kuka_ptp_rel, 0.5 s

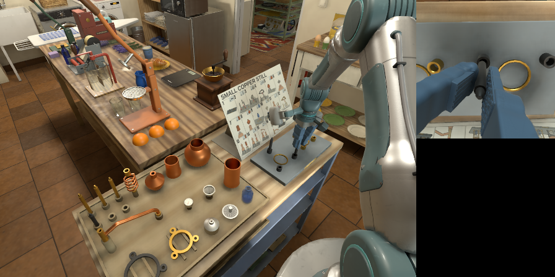R joints 57 51 91 0 38 -32, 359 -508 98, 0 0 -100, 42 91 0, 10. Torso joints 312. Base. Camera 148 234 738, 52 -55 -66, -74 -67 -3

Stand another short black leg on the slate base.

PTP_REL {A1 -0.10, A2 1.91, A3 -0.33, A4 0.00, A5 -1.58, A6 0.10}
GRIP(0.0)
